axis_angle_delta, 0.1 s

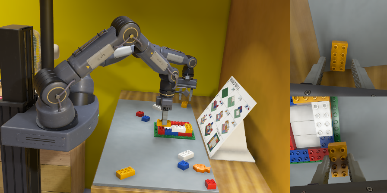R 482 86 94, 0 0 -100, 8 -100 0, 31. L 595 545 61, 0 0 -100, -99 16 0, 48. Base. Camera 475 -1299 666, -6 95 -32, 99 9 7

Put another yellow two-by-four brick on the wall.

right position: 0.3 2.3 -0.7; rotation: -0.34 -0.10 -0.94 0.8; gripper: 1.8
left position: 0.0 0.0 0.0
